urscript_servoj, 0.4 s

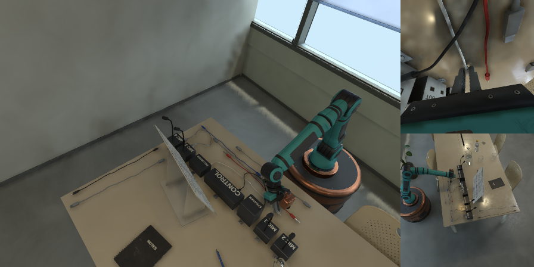R joints -6 22 94 33 65 -101, 835 190 770, -2 50 -87, -100 -3 0, 10. Base. Camera 1573 468 1929, -42 -57 -71, -84 53 7
servoj([-0.1013, 0.3885, 1.6446, 0.5790, 1.1369, -1.7569])
rq_move(231)
set_base([0.000, 0.000, 0.0000])

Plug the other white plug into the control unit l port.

servoj([-0.0574, 0.2477, 1.7144, 0.5696, 1.1983, -1.7249])
rq_move(255)
set_base([0.000, 0.000, 0.0001])
